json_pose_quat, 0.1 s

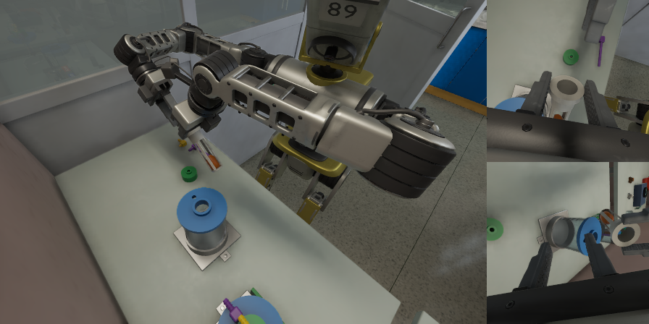R 328 -270 283, 0 74 -67, 1 67 74, 44. L 354 -172 321, -3 -51 -86, -100 3 1, 43. Base. Camera 599 187 684, -52 -41 -75, -65 76 4
{"right": {"position": [0.328, -0.270, 0.283], "rotation": [0.000, 0.003, 0.914, 0.406], "gripper": 0.044}, "left": {"position": [0.354, -0.172, 0.321], "rotation": [0.193, 0.674, -0.690, 0.179], "gripper": 0.043}, "base": [0.000, 0.000, 0.000]}

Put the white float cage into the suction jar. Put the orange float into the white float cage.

{"right": {"position": [0.327, -0.272, 0.231], "rotation": [0.003, 0.002, 0.951, 0.309]}, "left": {"position": [0.376, -0.143, 0.323], "rotation": [0.264, 0.646, -0.673, 0.243], "gripper": 0.033}}
